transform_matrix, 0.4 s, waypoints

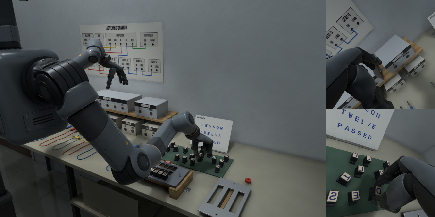R 624 -324 66, 0 0 -100, 90 -44 0, 6, tips 16 30 124, 25 62 125, 6 44 70, -13 40 61. L 583 168 345, 0 0 -100, -100 0 0, 96, tips 17 13 122, 29 -106 123, 6 -107 125, -18 -107 121. Base. Camera -225 -776 607, 75 59 -31, 61 -79 -1
right matrix: 0.437 0.899 0.003 0.624 0.899 -0.437 0.002 -0.324 0.003 0.002 -1.000 0.066; gripper: 0.006; thumb: 0.016 0.030 0.124; index: 0.025 0.062 0.125; middle: 0.006 0.044 0.070; ring: -0.013 0.040 0.061
left matrix: 0.001 -1.000 -0.001 0.583 -1.000 -0.001 0.000 0.168 0.000 0.001 -1.000 0.345; gripper: 0.096; thumb: 0.017 0.013 0.122; index: 0.029 -0.106 0.123; middle: 0.006 -0.107 0.125; ring: -0.018 -0.107 0.121
base: 0.000 0.000 0.000

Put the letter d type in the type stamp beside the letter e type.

right matrix: 0.317 0.947 0.046 0.570 0.949 -0.316 -0.021 -0.294 -0.005 0.050 -0.999 0.097; gripper: 0.000; thumb: 0.018 0.035 0.122; index: 0.025 0.056 0.124; middle: 0.006 0.044 0.068; ring: -0.013 0.041 0.060
left matrix: 0.002 -1.000 -0.001 0.583 -1.000 -0.002 0.000 0.168 0.000 0.001 -1.000 0.345
